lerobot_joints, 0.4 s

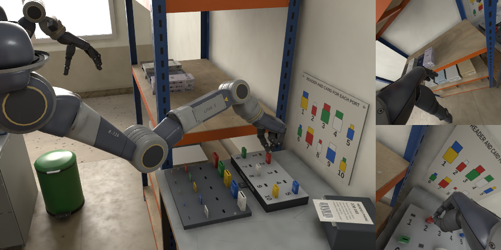R joints -8 55 3 45 -24 -64 34, 729 -181 72, 7 -2 -100, 91 -40 8, 0, tips 16 40 123, 17 51 125, 6 45 63, -10 43 56, -22 42 50. L joints -87 -60 135 130 76 -107 15, 327 355 259, 0 0 -100, -100 0 0, 96, tips 15 12 123, 21 -106 124, 4 -106 125, -13 -107 122, -28 -104 102. Torso joints 635. Base. Camera 66 -790 583, 46 77 -44, 85 -52 -2
{"right_j1.pos": -8.3, "right_j2.pos": 54.7, "right_j3.pos": 3.0, "right_j4.pos": 44.9, "right_j5.pos": -23.8, "right_j6.pos": -63.6, "right_j7.pos": 33.6, "right_grip.pos": 0, "right_thumb_x.pos": 15.8, "right_thumb_y.pos": 40.0, "right_thumb_z.pos": 123.4, "right_index_x.pos": 17.4, "right_index_y.pos": 50.8, "right_index_z.pos": 125.4, "right_middle_x.pos": 6.5, "right_middle_y.pos": 44.8, "right_middle_z.pos": 62.8, "right_ring_x.pos": -10.5, "right_ring_y.pos": 43.1, "right_ring_z.pos": 56.0, "right_little_x.pos": -22.1, "right_little_y.pos": 41.8, "right_little_z.pos": 50.4, "left_j1.pos": -86.6, "left_j2.pos": -60.3, "left_j3.pos": 135.3, "left_j4.pos": 129.6, "left_j5.pos": 76.3, "left_j6.pos": -107.2, "left_j7.pos": 15.3, "left_grip.pos": 100, "left_thumb_x.pos": 15.1, "left_thumb_y.pos": 12.0, "left_thumb_z.pos": 123.1, "left_index_x.pos": 21.1, "left_index_y.pos": -105.7, "left_index_z.pos": 124.2, "left_middle_x.pos": 4.0, "left_middle_y.pos": -106.2, "left_middle_z.pos": 125.3, "left_ring_x.pos": -12.5, "left_ring_y.pos": -106.9, "left_ring_z.pos": 121.5, "left_little_x.pos": -28.1, "left_little_y.pos": -104.4, "left_little_z.pos": 102.2, "t1.pos": 634.6, "forward.pos": 0.0, "left.pos": 0.0, "turn_left.pos": 0.0}

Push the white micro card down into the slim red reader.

{"right_j1.pos": -8.3, "right_j2.pos": 54.8, "right_j3.pos": 3.0, "right_j4.pos": 45.1, "right_j5.pos": -23.7, "right_j6.pos": -63.8, "right_j7.pos": 33.5, "right_grip.pos": 0, "right_thumb_x.pos": 18.0, "right_thumb_y.pos": 50.2, "right_thumb_z.pos": 119.8, "right_index_x.pos": 18.7, "right_index_y.pos": 39.2, "right_index_z.pos": 120.9, "right_middle_x.pos": 6.5, "right_middle_y.pos": 44.9, "right_middle_z.pos": 62.8, "right_ring_x.pos": -10.7, "right_ring_y.pos": 43.4, "right_ring_z.pos": 55.9, "right_little_x.pos": -21.5, "right_little_y.pos": 41.3, "right_little_z.pos": 50.7, "left_j1.pos": -86.6, "left_j2.pos": -60.3, "left_j3.pos": 135.3, "left_j4.pos": 129.6, "left_j5.pos": 76.3, "left_j6.pos": -107.2, "left_j7.pos": 15.3, "left_grip.pos": 100, "left_thumb_x.pos": 15.1, "left_thumb_y.pos": 12.0, "left_thumb_z.pos": 123.1, "left_index_x.pos": 21.1, "left_index_y.pos": -105.7, "left_index_z.pos": 124.2, "left_middle_x.pos": 4.0, "left_middle_y.pos": -106.2, "left_middle_z.pos": 125.3, "left_ring_x.pos": -12.5, "left_ring_y.pos": -106.9, "left_ring_z.pos": 121.5, "left_little_x.pos": -28.1, "left_little_y.pos": -104.4, "left_little_z.pos": 102.2, "t1.pos": 634.6, "forward.pos": 0.0, "left.pos": 0.1, "turn_left.pos": 0.0}
